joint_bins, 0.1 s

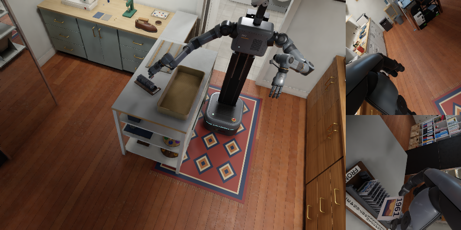R joints 4 51 9 78 12 -64 11, 476 -723 139, -26 -44 -86, 88 -47 -2, 29, tips 17 14 124, 26 76 125, 6 43 70, -13 41 62. L joints 45 60 -23 124 54 -96 52, 570 207 380, 0 0 -100, -100 0 0, 96, tips 17 13 122, 29 -106 123, 6 -107 125, -18 -107 121. Torso joints 734. Base. Camera 1910 -187 1583, -59 -13 -79, -29 96 6

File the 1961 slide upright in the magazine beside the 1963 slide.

141 125 120 117 122 123 134 40 128 128 128 128 128 128 128 128 128 128 128 128 128 128 128 128 128 128 128 255 128 128 128 128 128 128 128 128 128 128 128 128 128 128 128 128
